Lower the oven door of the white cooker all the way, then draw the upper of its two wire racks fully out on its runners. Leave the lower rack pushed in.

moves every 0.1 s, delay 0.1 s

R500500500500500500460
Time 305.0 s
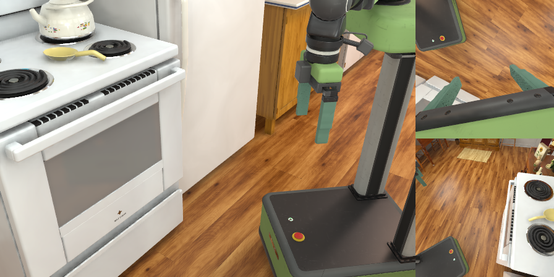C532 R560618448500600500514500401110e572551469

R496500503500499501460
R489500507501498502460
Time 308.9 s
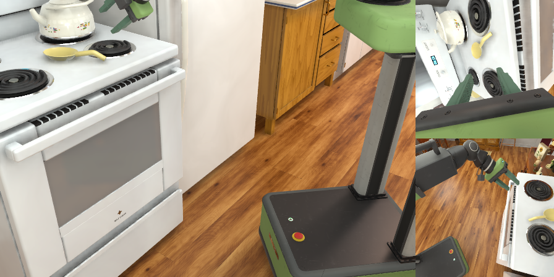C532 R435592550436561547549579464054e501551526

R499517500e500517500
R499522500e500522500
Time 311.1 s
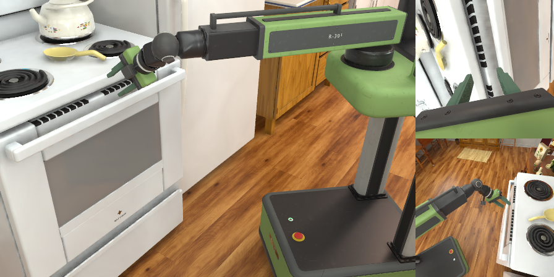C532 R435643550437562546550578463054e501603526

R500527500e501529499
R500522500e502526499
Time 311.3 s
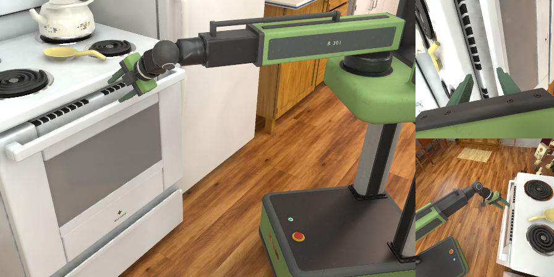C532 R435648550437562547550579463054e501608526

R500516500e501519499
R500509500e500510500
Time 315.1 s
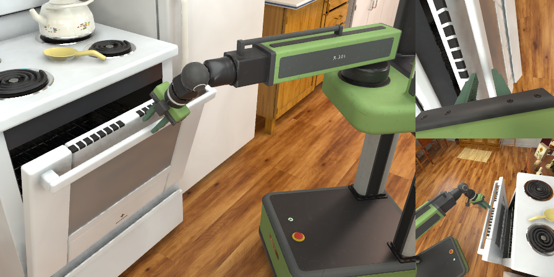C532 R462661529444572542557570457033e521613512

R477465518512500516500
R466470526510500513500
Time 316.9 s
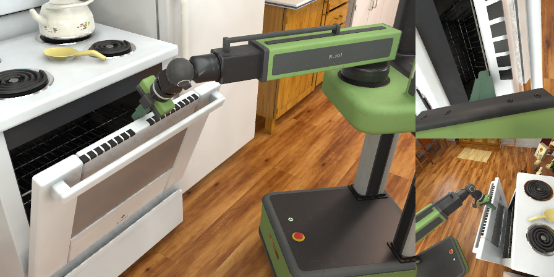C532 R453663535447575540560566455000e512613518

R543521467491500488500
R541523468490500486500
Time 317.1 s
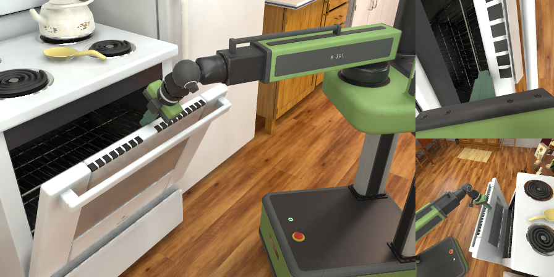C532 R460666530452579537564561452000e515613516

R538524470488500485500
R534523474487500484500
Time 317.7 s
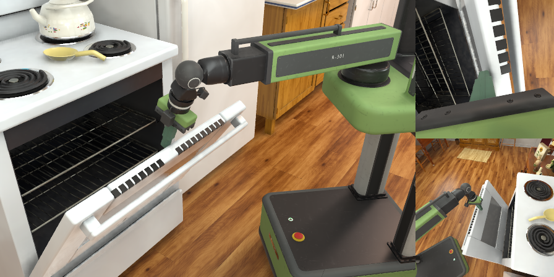C532 R475677519477596518576529443000e514613517

R506508495492500489500
R503504498
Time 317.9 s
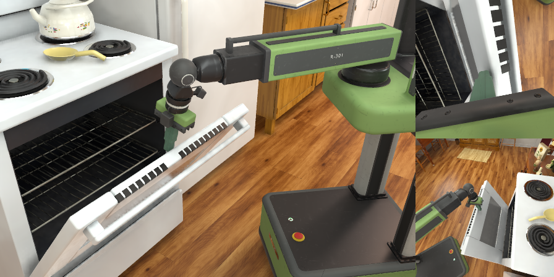C532 R476678517484598512578520441000e510613519

hold
hold
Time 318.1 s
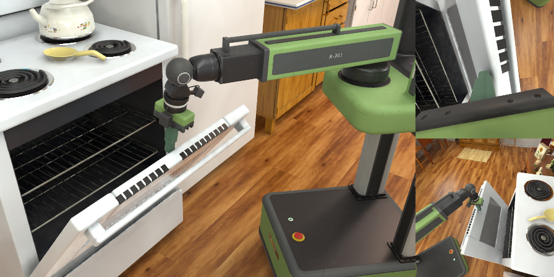C532 R477679517486598511579518441000e509613519

hold
R500502500500500500500
R500507500e500507500
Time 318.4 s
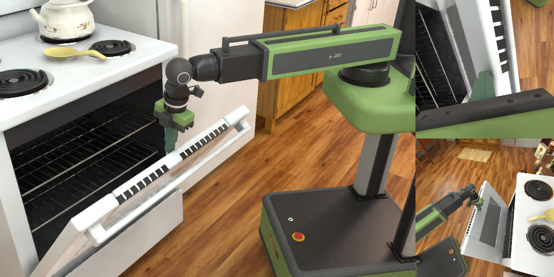C532 R477679517486598510579517441000e509613519

R500515500e500515500
R499523501e500522500
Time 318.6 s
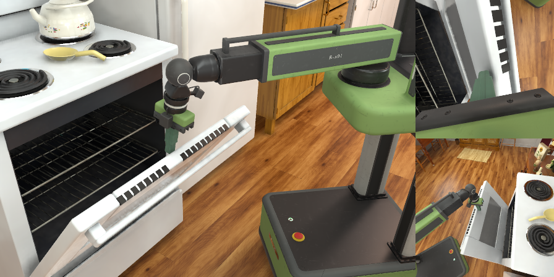C532 R477680517486599510579517441000e509614520

R499531500e499527501
R499535500e498529501
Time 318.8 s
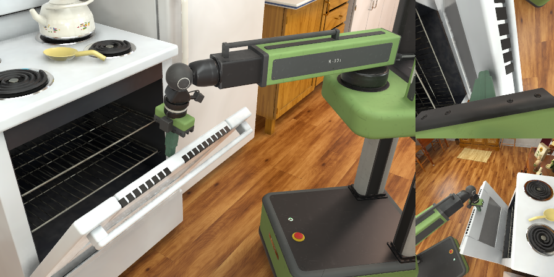C532 R477685517486599510579517441000e509619520

R499536500e498529501
R499536500e499529501
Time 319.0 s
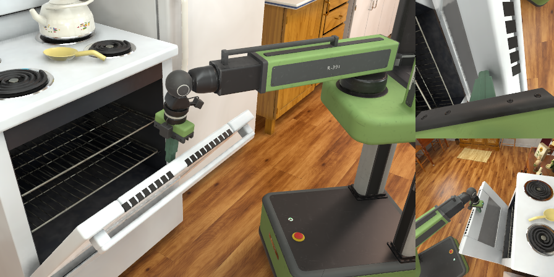C532 R477690517487599510579516441000e509624520

R500536500e500529501
R500535500e500529500
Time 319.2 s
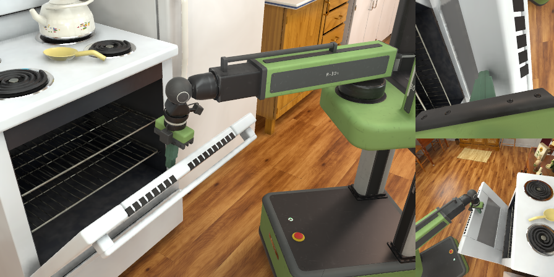C532 R477695517487599510579516441000e509629520

R500536500e500529500
R499535500e500529500
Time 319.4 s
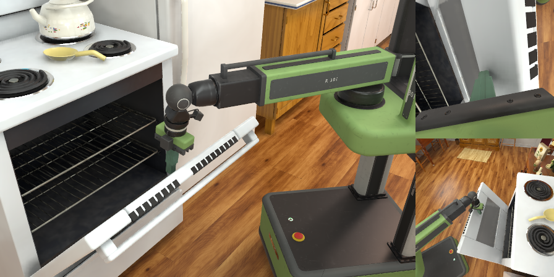C532 R477700517487599510579516441000e509634520

R499534500e500529500
R499530501e502529499
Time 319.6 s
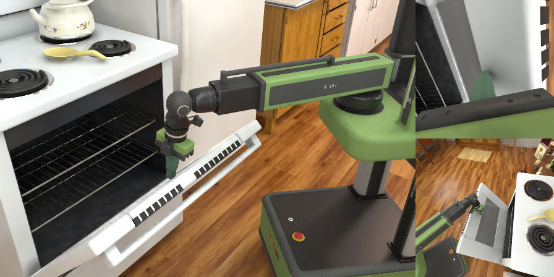C532 R477705517487599510579516441000e509639520

R500523501e502523499
hold
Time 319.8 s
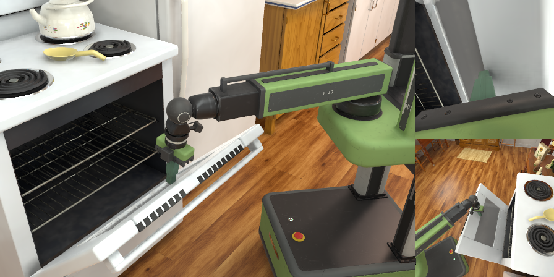C532 R477710517486599510579517441000e509644520

hold
hold
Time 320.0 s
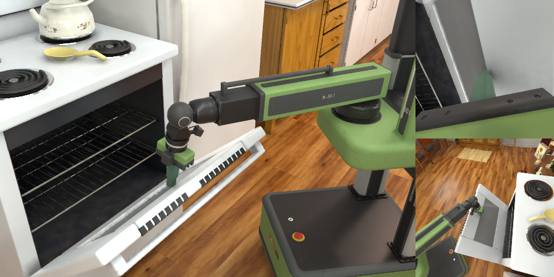C532 R477711517486598511579517441000e509645520

R501500499
R505499496500500501500
R511499491501500502500
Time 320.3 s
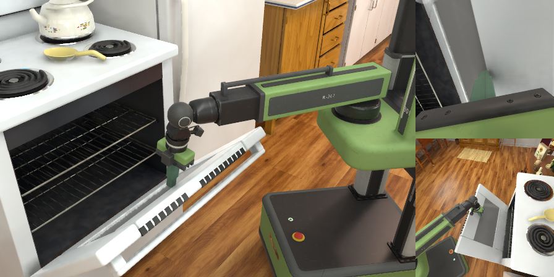C532 R477711517486598511579518441000e510645519

R522499483502500503500
R532498475503500503500
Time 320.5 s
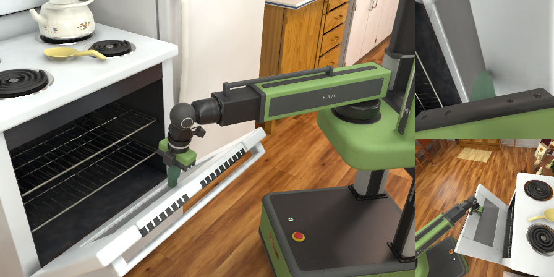C532 R479710515484598512578520441000e513645517

R538497471503500504500
R541496469503500504500
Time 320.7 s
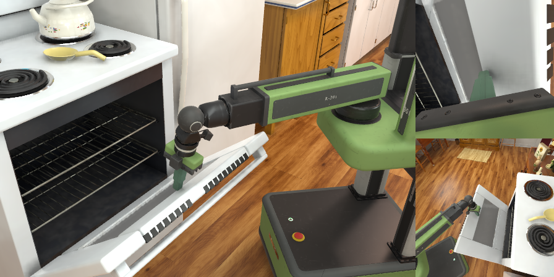C532 R485710511482597514578523442000e520645513

R541496469503500504500
R540497470503500504500
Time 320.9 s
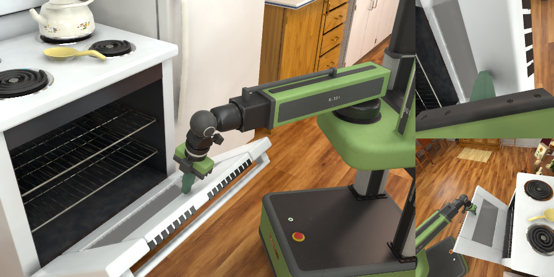C532 R492709506478596516577527442000e528645508

R533497475503500503500
R524498482
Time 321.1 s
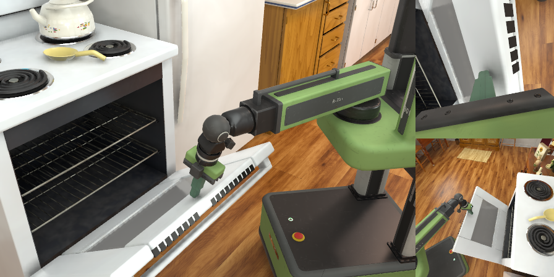C532 R498709501476595518576530443000e535645503

R514499490501501501500
R506500495
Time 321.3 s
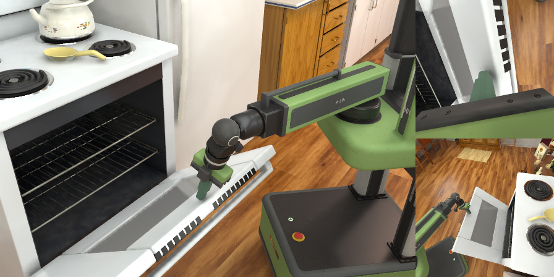C532 R501708499475595519576531443000e538645501

hold
hold
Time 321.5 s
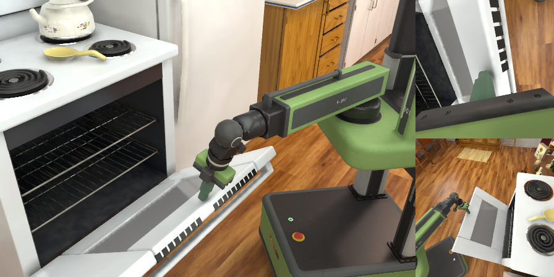C532 R502708499475595519576531443000e538645501

hold
R500503500
R500507500e500507501
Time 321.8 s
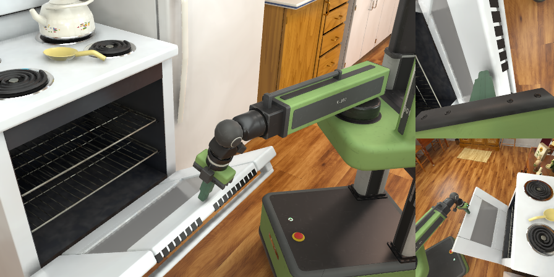C532 R502708498475595519576531443000e538645501

R500513500e500513501
R499519500e500519501
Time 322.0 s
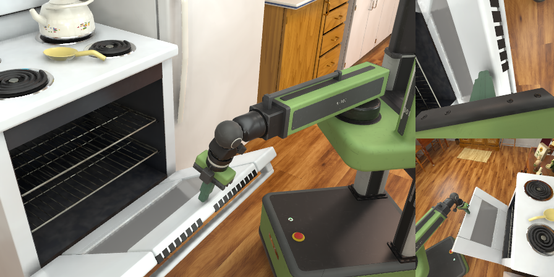C532 R502710498475595519576531443000e538646501

R499525500e500524501
R499530500e499527502
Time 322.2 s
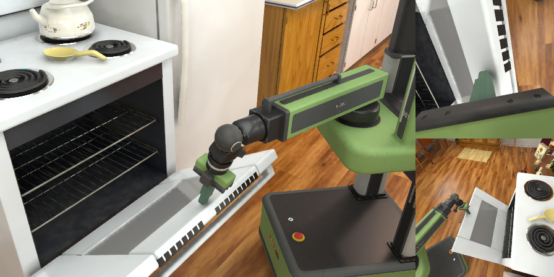C532 R502714498475595519576531443000e538650500

R500535500e498529503
R500536500e497529503
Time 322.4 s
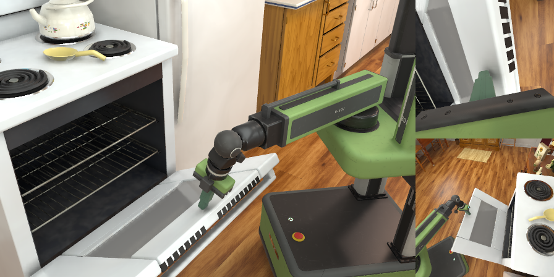C532 R502719498476595519576531442000e538655501

R500535501e498529502
R500535500e499529502
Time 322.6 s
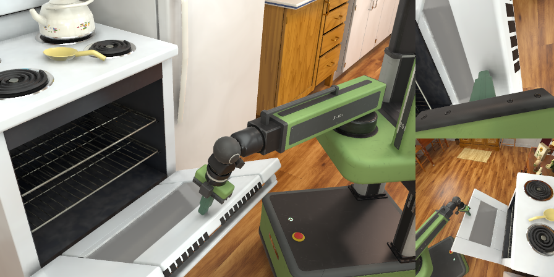C532 R502724498476596518576530442000e538660501

R500534500e500529501
R500534500e500529501
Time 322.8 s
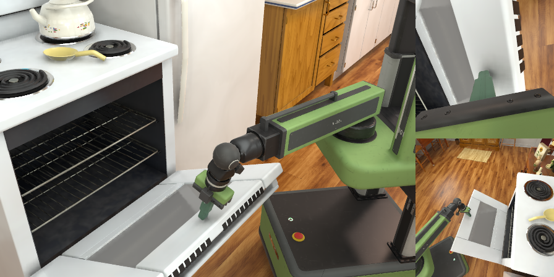C532 R502729498477596518576530442000e538665501

R500534500e500529501
R499535500e499529502
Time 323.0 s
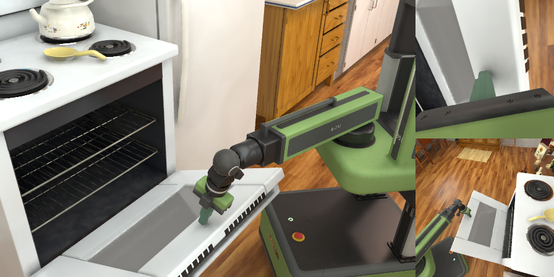C532 R502734498476596518576530442000e538670501

R499535500e499529502
R499535500e499529501
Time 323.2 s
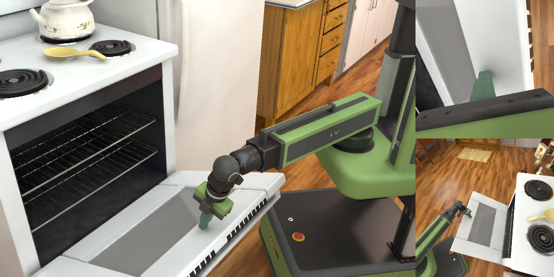C532 R502739498477596518576529442000e538675501

R500534500e500529501
R500534500e501529501
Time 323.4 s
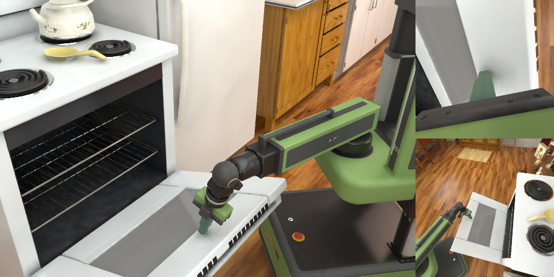C532 R502744498477596518576529442000e537680501

R500534500e500529501
R499535501e500529501
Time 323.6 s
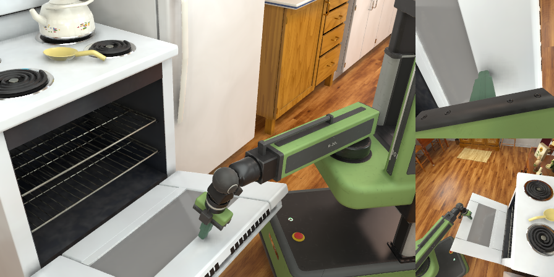C532 R502749498477596518576530442000e538685501

R500534500e500529501
R500535500e500529501
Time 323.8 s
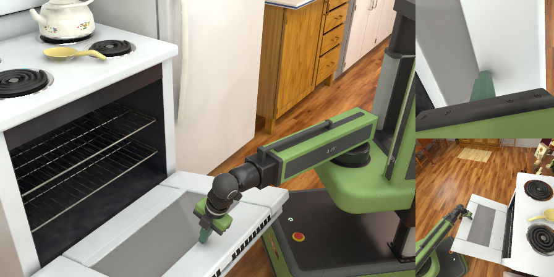C532 R502754498477596518576529442000e538690501

R500535500e500529501
R499534501e500529501
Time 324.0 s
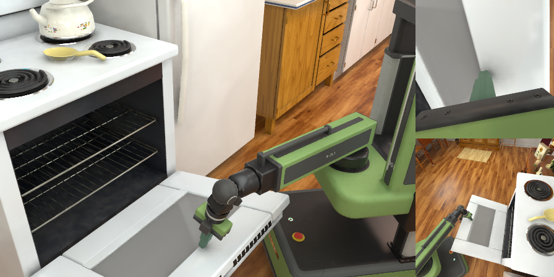C532 R502759498477596518576529442000e538695501

R499532501e501529501
R499528500e502529499
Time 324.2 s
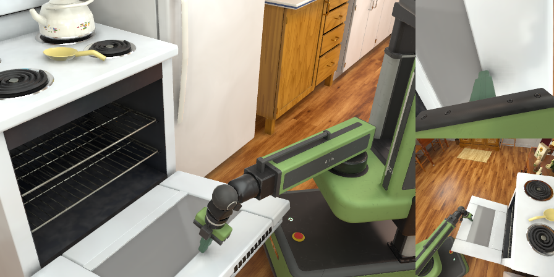C532 R502764498476596518576530442000e538700501

R499523500e503524499
R499516500e502516500
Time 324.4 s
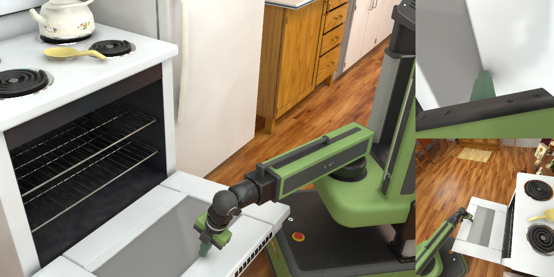C532 R502769498476595519576531442000e538705501

hold
hold
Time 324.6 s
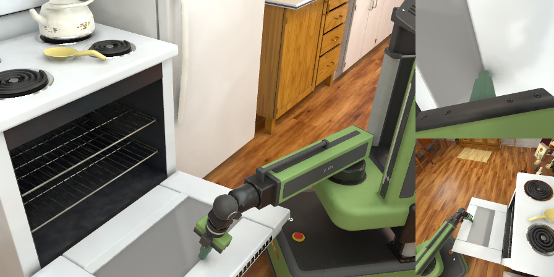C532 R502770498475595519576531442000e538707501

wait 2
R497498502501499502500
R493495505504499505500
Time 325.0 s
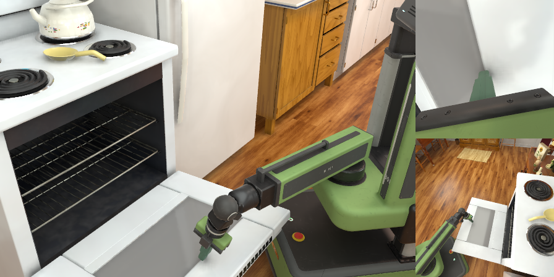C532 R502770498475595519576531442000e538707501

R485489511508500510500
R479482516511500514500
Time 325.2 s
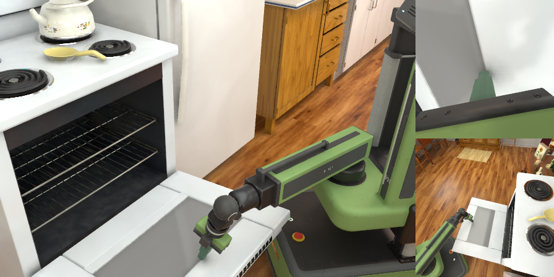C532 R500770499472594521575535444000e539707500

R472476521513500518500
R468471525514500519534
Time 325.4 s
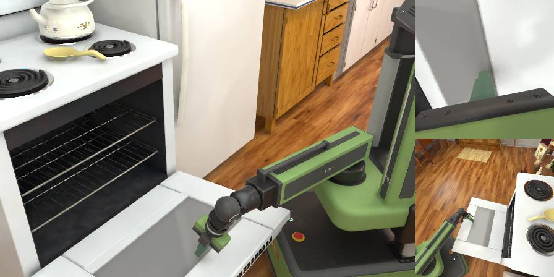C532 R497767502465590527572545446000e540707499

R464467528515500520500
R461463529515500520500
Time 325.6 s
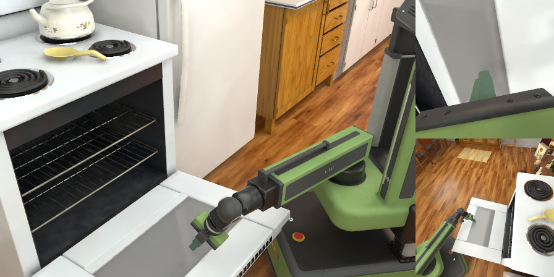C532 R491762506455583534566556450009e541707499

R459459531515500520500
R457456533515500520500
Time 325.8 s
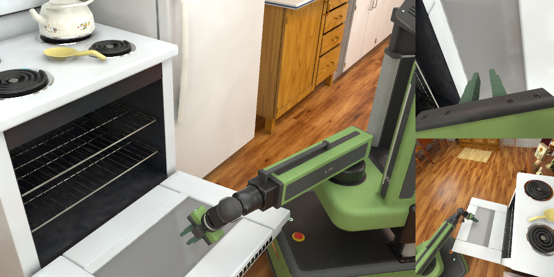C532 R485756511446574541559567456034e540707500

R454454535515500520500
R452452536515500520500
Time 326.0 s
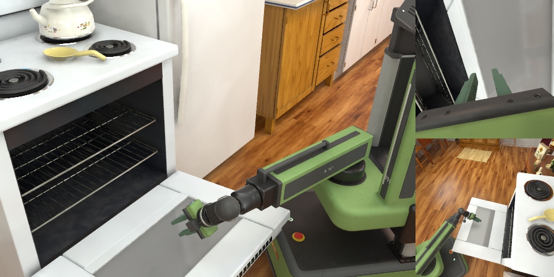C532 R477749517439564546551577461034e538706501

R450452538515500520500
R450453538514500519500
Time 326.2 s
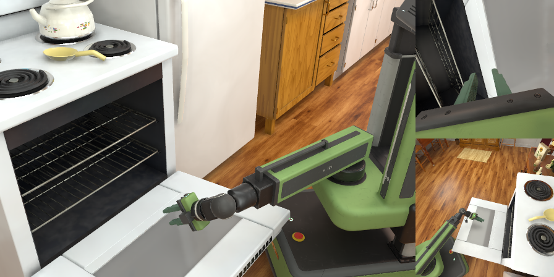C532 R469742523432553551542585468034e534706503

R449455539513500517500
R448457539512500515500
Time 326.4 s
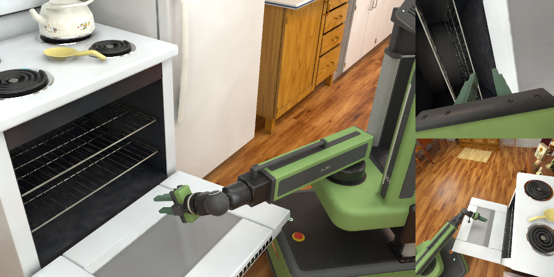C532 R461734529427541555533591475034e529707507

R447461540511500514500
R446464541509500513500
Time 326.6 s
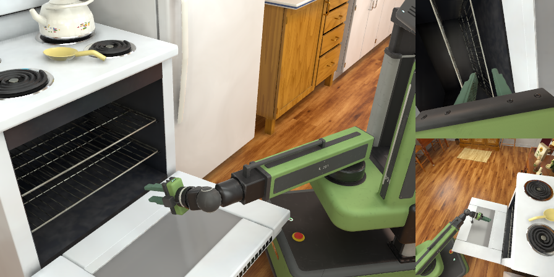C532 R452728536424531557525595481034e523707510

R446469542508500511500
R445473542507500509500
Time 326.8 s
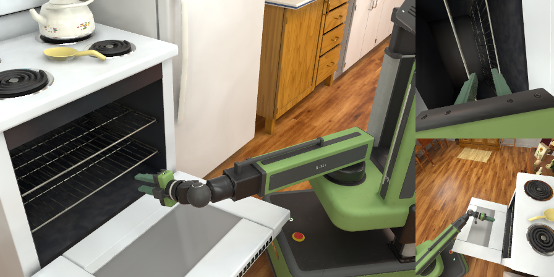C532 R443722542422523559518597486034e516707515

R444479543505500507500
R443484543504499505500
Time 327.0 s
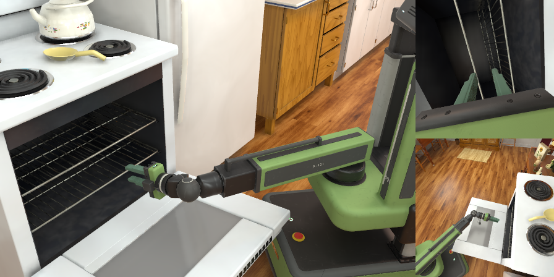C532 R434718549422517560513599490034e508707520

R443490543
R446494542501500502500
